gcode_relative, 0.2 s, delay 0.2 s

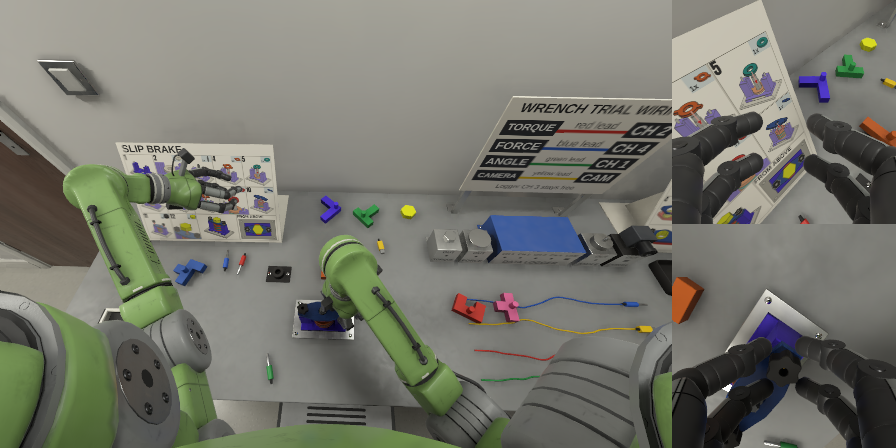R 291 -7 105, 0 1 -100, -80 -60 -1, 17, tips 18 -16 147, 18 17 147, -18 17 147, -18 -17 147. L 536 283 237, 54 -55 -64, -71 -71 0, 33, tips 19 24 146, 18 -24 147, -18 -24 147, -18 24 147. Base. Head 2 57. Camera 102 4 762, 55 2 -84, 4 -100 0

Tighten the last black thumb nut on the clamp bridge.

T1 G91 G1 X0.2 Y-0.1 Z0.8 A0.1 B0.0 C18.8 S7.6
T1 M100 (thumb) -0.3 6.8 -0.2
T1 M100 (index) 0.0 -5.3 -0.1
T1 M100 (middle) 0.0 -6.2 0.1
T1 M100 (ring) 0.0 5.1 0.1
T2 G91 G1 X0.0 Y0.0 Z0.0 A0.0 B0.0 C0.0 S32.9
